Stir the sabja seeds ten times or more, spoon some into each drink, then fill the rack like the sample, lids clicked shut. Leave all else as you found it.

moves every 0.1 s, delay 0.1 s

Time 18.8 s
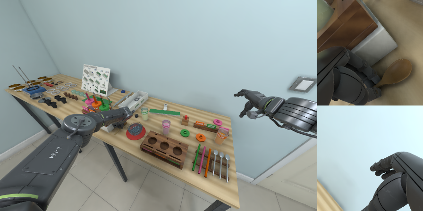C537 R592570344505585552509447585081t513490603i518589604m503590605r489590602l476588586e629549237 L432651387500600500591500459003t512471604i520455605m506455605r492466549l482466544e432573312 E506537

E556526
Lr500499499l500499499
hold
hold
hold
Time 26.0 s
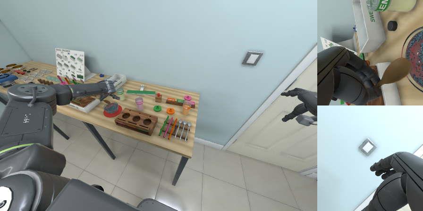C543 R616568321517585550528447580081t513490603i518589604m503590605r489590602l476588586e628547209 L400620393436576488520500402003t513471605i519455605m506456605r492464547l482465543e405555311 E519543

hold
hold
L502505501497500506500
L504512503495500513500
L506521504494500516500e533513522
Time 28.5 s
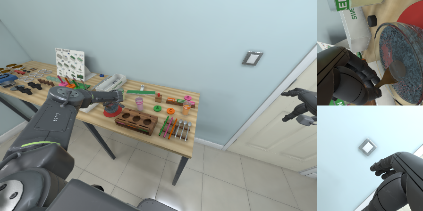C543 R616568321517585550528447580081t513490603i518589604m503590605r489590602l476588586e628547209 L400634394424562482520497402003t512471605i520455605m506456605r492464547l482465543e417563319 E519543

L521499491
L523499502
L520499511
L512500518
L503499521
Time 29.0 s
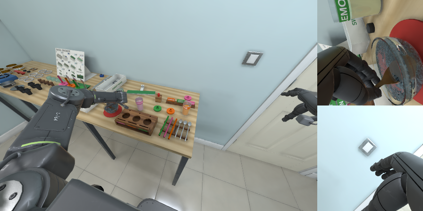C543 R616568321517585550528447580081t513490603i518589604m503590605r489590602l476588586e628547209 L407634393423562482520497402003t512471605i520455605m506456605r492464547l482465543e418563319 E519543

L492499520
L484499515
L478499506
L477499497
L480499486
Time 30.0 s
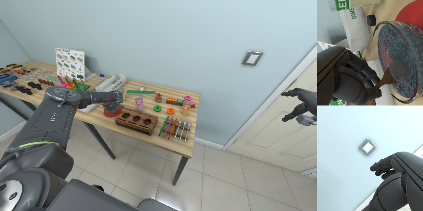C543 R616568321517585550528447580081t513490603i518589604m503590605r489590602l476588586e628547209 L401634392424562483520497402003t512471605i520455605m506456605r492464547l482465543e416563318 E519543

L522499502
L520500511
L512499518
L503499521
L492499520
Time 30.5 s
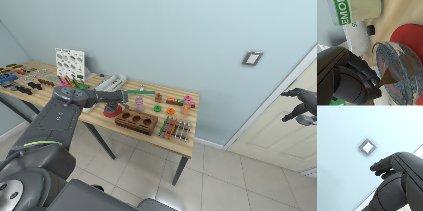C543 R616568321517585550528447580081t513490603i518589604m503590605r489590602l476588586e628547209 L408634395424562482520496402003t512471605i520455605m506456605r492464547l482465543e420563320 E519543

L484499515
L478499506
L477499497
L480499486
L487499479
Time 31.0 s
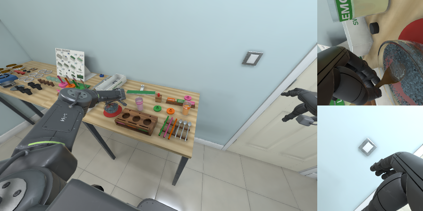C543 R616568321517585550528447580081t513490603i518589604m503590605r489590602l476588586e628547209 L401634399424562482520496402003t512471605i520455605m506456605r492464547l482465543e423566321 E519543

L497499476
L507499477e487490495
L516500483
L521499491
L523500501
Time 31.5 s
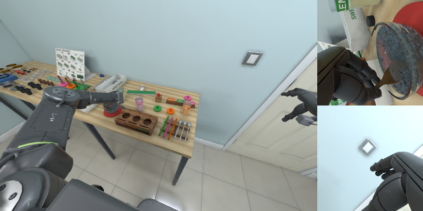C543 R616568321517585550528447580081t513490603i518589604m503590605r489590602l476588586e628547209 L402634391424562482520497402003t512471605i520455605m506456605r492464547l482465543e415562318 E519543

L520499510
L512499518
L503499522
L492499520
L484499515
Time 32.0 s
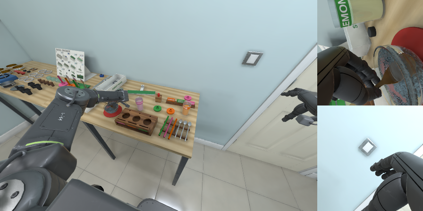C543 R616568321517585550528447580081t513490603i518589604m503590605r489590602l476588586e628547209 L407634397424562482520496402003t512471605i520455605m506456605r492464547l482465543e423565321 E519543

L478499506
L477499497
L480499487
L487499479
L497499476
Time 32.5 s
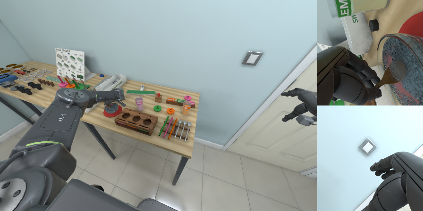C543 R616568321517585550528447580081t513490603i518589604m503590605r489590602l476588586e628547209 L400634397424562482520496402003t512471605i520455605m506456605r492464547l482465543e421566320 E519543

L507499477e486490494
L516499483e496492498
L521499491t502483494i499507497e505497503
L523500501e515500507
L520500510
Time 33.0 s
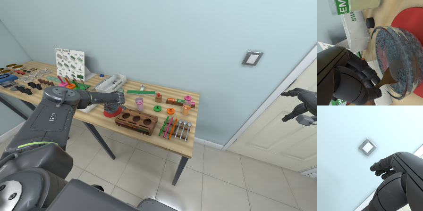C543 R616568321517585550528447580081t513490603i518589604m503590605r489590602l476588586e628547209 L405634391424562482520497402003t512471605i521455605m506455605r492464547l482465543e416562319 E519543

L512499518
L504499521
L499499516
hold
L499499502
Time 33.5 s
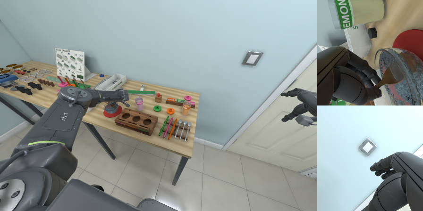C543 R616568321517585550528447580081t513490603i518589604m503590605r489590602l476588586e628547209 L407634397424562482520496402003t512471605i521455605m506455605r492464547l482465543e423565321 E519543

hold
hold
hold
hold
L492499503
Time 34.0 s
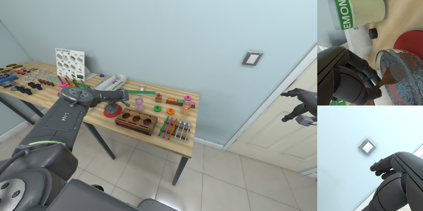C543 R616568321517585550528447580081t513490603i518589604m503590605r489590602l476588586e628547209 L408634398424562482520496402003t512471605i521455605m506455605r492464547l482465543e424565322 E519543

L484499506
L478500503
L476500496
L480500486
L487499479
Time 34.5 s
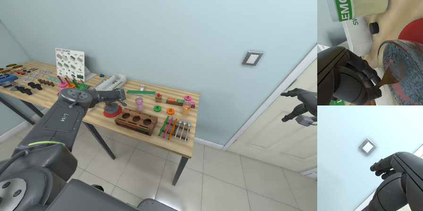C543 R616568321517585550528447580081t513490603i518589604m503590605r489590602l476588586e628547209 L400634398424562482520496402003t512471605i521455605m506455605r492464547l482465543e421566320 E519543

L497499476t503483494
L507498477
L516499483
L522499491
L523499502e515501508
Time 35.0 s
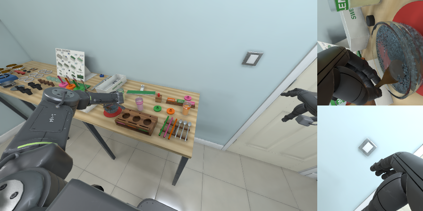C543 R616568321517585550528447580081t513490603i518589604m503590605r489590602l476588586e628547209 L403634391424562482520497402003t513471605i521455605m506456605r492464547l482465543e415563318 E519543

L520499511e522504511
L512499518e525506511
L503499521e524508509
L492499520
L484499515
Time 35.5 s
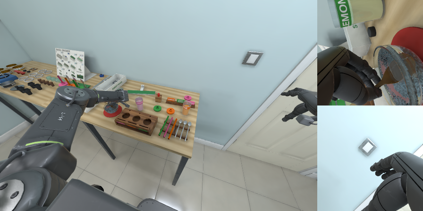C543 R616568321517585550528447580081t513490603i518589604m503590605r489590602l476588586e628547209 L407634396424562482520496402003t513471605i521455605m506456605r492464547l482465543e421564321 E519543

L478500506
L477499497
L480499487
L487499479
L497499476
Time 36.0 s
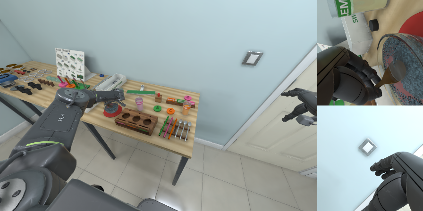C543 R616568321517585550528447580081t513490603i518589604m503590605r489590602l476588586e628547209 L400634397424562482520496402003t513471605i521455605m506456605r492464547l482465543e421565320 E519543

L507499477
L516499483
L521499491
L523499501e515500508
L520500510e522504511
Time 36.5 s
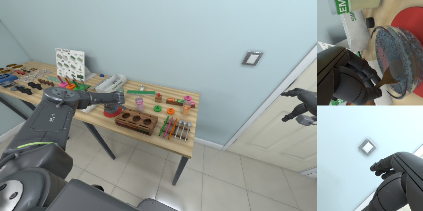C543 R616568321517585550528447580081t513490603i518589604m503590605r489590602l476588586e628547209 L405634391424562482520497402003t513471605i521455605m506456605r492464547l482465543e416563318 E519543

L512499518e525506511
L503499522e524510509
L492499520e519510507
L484499515
L478499506
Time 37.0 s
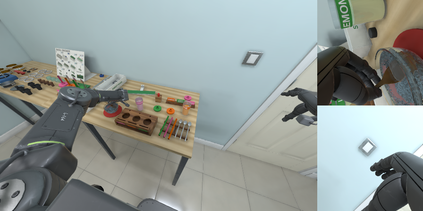C543 R616568321517585550528447580081t513490603i518589604m503590605r489590602l476588586e628547209 L406634398424562482520496402003t513471605i521455605m506456605r492464547l482465543e423565321 E519543

L477499497
L480499487
L487499479
L497499476
L506499477
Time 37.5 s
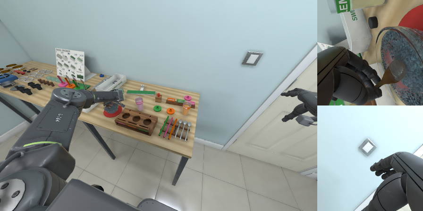C543 R616568321517585550528447580081t513490603i518589604m503590605r489590602l476588586e628547209 L399634395424562482520497402003t513471605i521455605m506456605r492464547l482465543e419565319 E519543

L515500483
L521499491
L523499502
L521499511
L512499518
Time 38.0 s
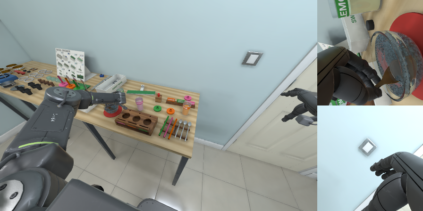C543 R616568321517585550528447580081t513490603i518589604m503590605r489590602l476588586e628547209 L406634391424562482520497402003t513471605i521455605m506456605r492464547l482465543e416563318 E519543

L503499521
L492500520
L484499515e513505504
L478499506
L477499496
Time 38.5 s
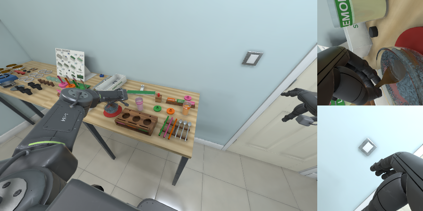C543 R616568321517585550528447580081t513490603i518589604m503590605r489590602l476588586e628547209 L405634399424562482520496402003t513471605i521455605m506456605r492464547l482465543e423566321 E519543

L480499486
L487499479
L497499476
L507499477
L516499483
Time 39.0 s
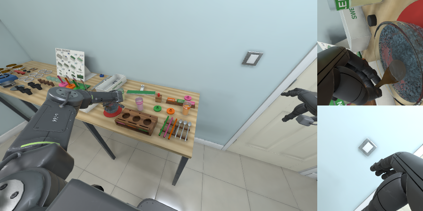C543 R616568321517585550528447580081t513490603i518589604m503590605r489590602l476588586e628547209 L400634393424562482520497402003t513471605i521455605m506456605r492464547l482465543e415563318 E519543

L521499491
L523500502
L520500511
L512499518
L503499522
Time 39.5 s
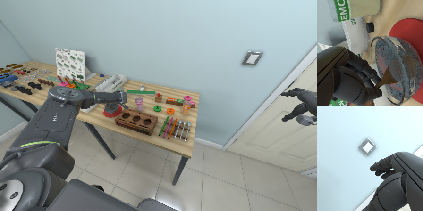C543 R616568321517585550528447580081t513490603i518589604m503590605r489590602l476588586e628547209 L407634393424562482520496402003t513471605i521455605m506456605r492464547l482465543e419564320 E519543

L492499520
L484499515
L478499506
L477499497
L480499486e481492492
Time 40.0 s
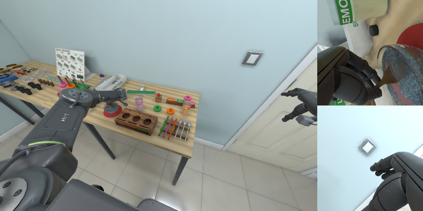C543 R616568321517585550528447580081t513490603i518589604m503590605r489590602l476588586e628547209 L403634399424562482520496402003t513471605i521455605m506456605r492464547l482465543e423566321 E519543

L487499479e478489491
L497499476e480488491
L507499477e486491494
L516499483
L521499491
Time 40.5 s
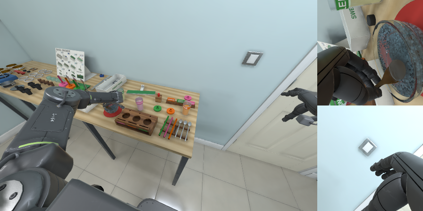C543 R616568321517585550528447580081t513490603i518589604m503590605r489590602l476588586e628547209 L401634392424562483520497402003t513471605i521455605m506456605r492464547l482465543e415563318 E519543

L522500502
L520499511
L512499518
L505499521
L500499516
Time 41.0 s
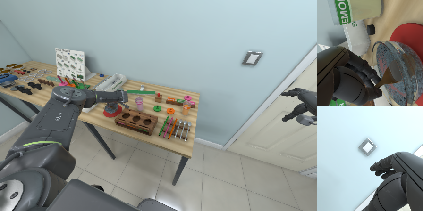C543 R616568321517585550528447580081t513490603i518589604m503590605r489590602l476588586e628547209 L408634394424562482520496402003t513471605i521455605m506456605r492464547l482465543e419563320 E519543

hold
hold
hold
hold
hold
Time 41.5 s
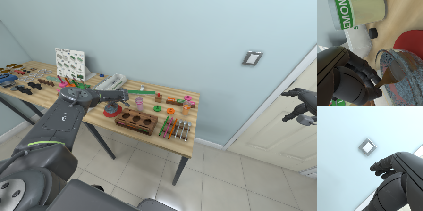C543 R616568321517585550528447580081t513490603i518589604m503590605r489590602l476588586e628547209 L407633398424562482520496402003t513471605i521455605m506456605r492464547l482465543e423565321 E519543

hold
L492500503
L484499505
L478499503
L477499496
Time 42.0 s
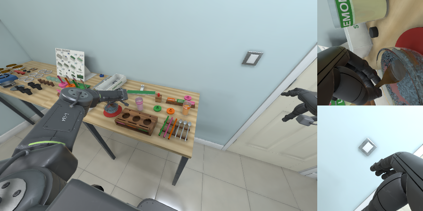C543 R616568321517585550528447580081t513490603i518589604m503590605r489590602l476588586e628547209 L404633399424562482520496402003t513471605i521455605m506456605r492464547l482465543e423566321 E519543

L481500486
L487500479
L497499476e480489491
L506499477e486488493
L516499483
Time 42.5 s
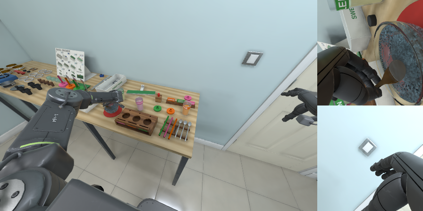C543 R616568321517585550528447580081t513490603i518589604m503590605r489590602l476588586e628547209 L400634393424562482520497402003t513471605i521455605m506456605r492464547l482465543e416564318 E519543

L521499491
L523499502
L520499511
L512499518
L503499521
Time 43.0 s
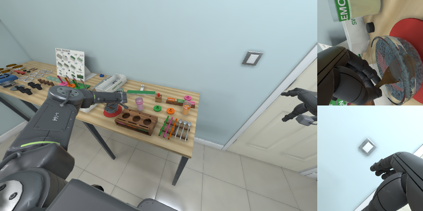C543 R616568321517585550528447580081t513490603i518589604m503590605r489590602l476588586e628547209 L407634393424562482520496402003t513471605i521455605m506456605r492464547l482465543e419563320 E519543

L492499520
L484499515
L478500506
L477499497
L480499486
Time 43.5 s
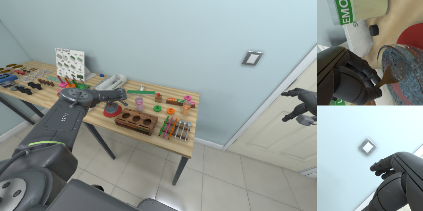C543 R616568321517585550528447580081t513490603i518589604m503590605r489590602l476588586e628547209 L403634399424562482520496402003t513471605i521455605m506456605r492464547l482465543e423566321 E519543

L487499479
L497499476
L507499477e486489493
L516499483
L521499491
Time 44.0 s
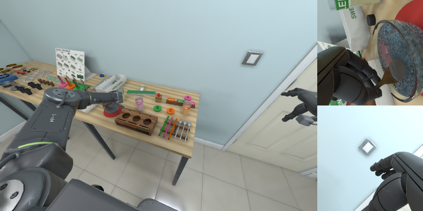C543 R616568321517585550528447580081t513490603i518589604m503590605r489590602l476588586e628547209 L400634392424562483520497402003t513471605i521455605m506456605r492464547l482465543e415563318 E519543

L523500502
L520500511
L512500518
L503499521
L492499520
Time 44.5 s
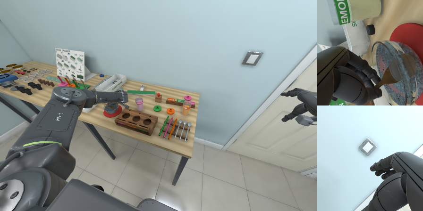C543 R616568321517585550528447580081t513490603i518589604m503590605r489590602l476588586e628547209 L408634395424562482520496402003t513471605i521455605m506456605r492464547l482465543e421564321 E519543

L484499515t503482493
L478499506
L477499497
L480499487
L486499480
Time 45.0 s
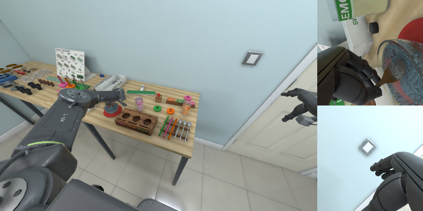C543 R616568321517585550528447580081t513490603i518589604m503590605r489590602l476588586e628547209 L400634398424562482520496402003t513470605i521455605m506455605r492464547l482465543e420566320 E519543

L495500483500500502500
L503501490500500503500
L505504497500500501500
L504506499500500498500
L502506499501500495500
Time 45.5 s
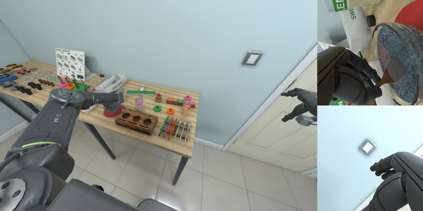C543 R616568321517585550528447580081t513490603i518589604m503590605r489590602l476588586e628547209 L400635394423561482520497402003t513470605i521455605m506455605r492464547l482465543e417565319 E519543

L502505499501500494500
L503504499502500493500e499498500
L504503500502500492500
L505503500502500491500
L505502500502500491500
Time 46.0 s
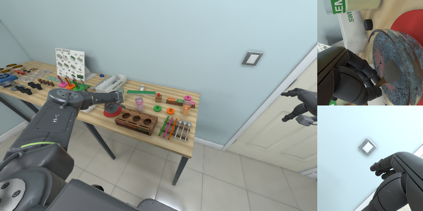C543 R616568321517585550528447580081t513490603i518589604m503590605r489590602l476588586e628547209 L401637394428567483520497402003t513470605i521455605m506455605r492464547l482465543e417565318 E519543

L505502500502500491500
L504502500502500492500
L504502500501500492500
L504501500501500492500t501482493i497508497
L503500499501500492500
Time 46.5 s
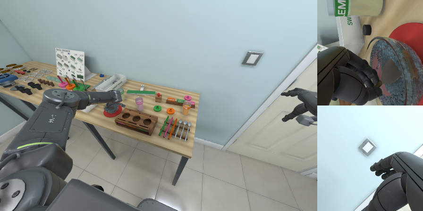C543 R616568321517585550528447580081t513490603i518589604m503590605r489590602l476588586e628547209 L404638395436576485519497402003t513470605i521455605m506455605r492464547l482465543e414564317 E519543

L502500499502500492500
L501499499502500492500
L501498499502500492500
L500498499502500492500
L500498499502500492500
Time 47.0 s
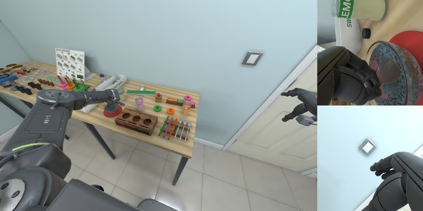C543 R616568321517585550528447580081t513490603i518589604m503590605r489590602l476588586e628547209 L405639395446583487519497402003t513470605i520455605m506455605r492464547l482465543e411563315 E519543

L500498499502500491500
L499497499502500491500
L498497499502500490500
L498497498502500490500
L498497498502500489500
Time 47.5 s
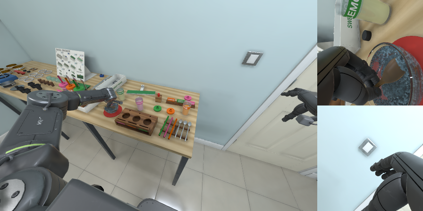C543 R616568321517585550528447580081t513490603i518589604m503590605r489590602l476588586e628547209 L405638395456589489519497402003t513470605i520455605m506455605r492464547l482465543e408563313 E519543

L498497498502500489500
L498496498502500489500
L497496498502500489500
L497495499502500490500
L497494499502500490500
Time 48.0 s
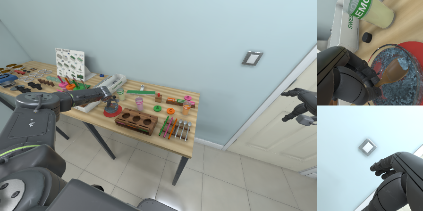C543 R616568321517585550528447580081t513490603i518589604m503590605r489590602l476588586e628547209 L405637395470595491518497402003t513470605i520455605m506455605r492464547l482465543e404562310 E519543

L497494498502500489500
L496493498503500488500
L494493497503500487500
L492492497503500485500
L491491497503500484500
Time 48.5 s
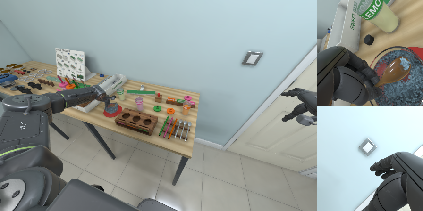C543 R616568321517585550528447580081t513490603i518589604m503590605r489590602l476588586e628547209 L403635395485599494518497402003t513470605i520455605m506455605r492464547l482465543e400561307 E519543

L491491498503500485500
L494493498503500489500
hold
hold
hold
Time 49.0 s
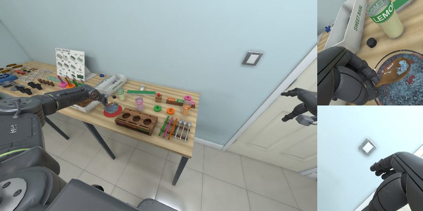C543 R616568321517585550528447580081t513490603i518589604m503590605r489590602l476588586e628547209 L402633394501600498517498402003t513470605i520455605m506455605r492464547l482465543e396561303 E519543

hold
hold
hold
hold
hold
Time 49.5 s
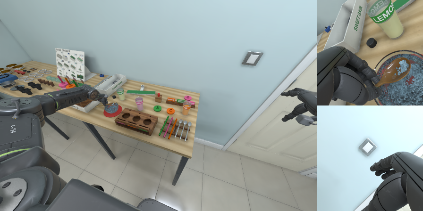C543 R616568321517585550528447580081t513490603i518589604m503590605r489590602l476588586e628547209 L401633394501600498517498402003t513470605i520455605m506455605r492464547l482465543e396561303 E519543

L501499498
hold
hold
hold
hold
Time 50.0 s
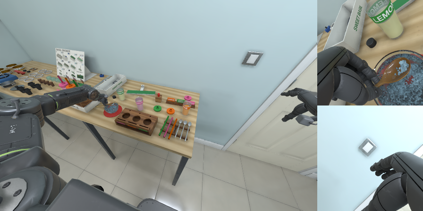C543 R616568321517585550528447580081t513490603i518589604m503590605r489590602l476588586e628547209 L402633394501600498517498402003t513470605i520455605m506455605r492464547l482465543e395561302 E519543

L508490502500504500500
L516481505500509500500
L524472508500513500500e505489507
L528468509500515500500e506489507
L530465510499516500500
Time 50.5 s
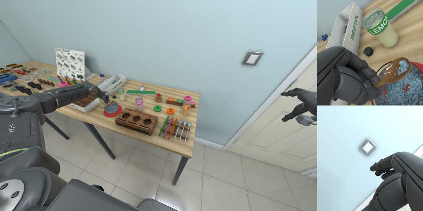C543 R616568321517585550528447580081t513490603i518589604m503590605r489590602l476588586e628547209 L406628396501600498508498400003t513470605i520455605m506455605r492464547l482465543e396560303 E519543

L531465510499517500500
L528467510500516500500
L524472508500514500500
L517481505
hold
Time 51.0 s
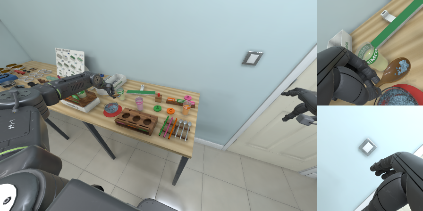C543 R616568321517585550528447580081t513490603i518589604m503590605r489590602l476588586e628546209 L417615400500600497487497401003t513470605i520455605m506455605r492464547l482465543e399556306 E519543

hold
hold
hold
B500497496
B499487484
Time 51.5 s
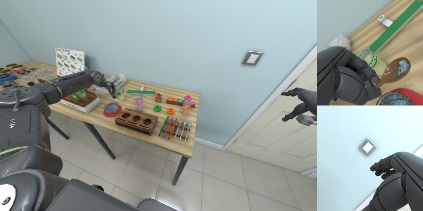C543 R616568321517585550528447580081t513490603i518589604m503590605r489590602l476588586e628546209 L419613401500600497485497401003t513470605i520455605m506455605r492464547l482465543e400556307 E519543

B498473467
B496460450
B495450438
B494445431
B494444431
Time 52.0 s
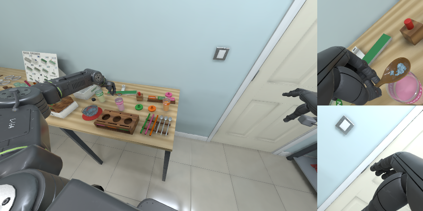C543 R617568321517585550528447580081t513490603i518589604m503590605r489590602l476588586e626547212 L420613400500600497485497401003t513470605i520455605m506455605r492464547l482465543e395555305 E519543

B494449436
B496457446
B497468459
B499482477
hold
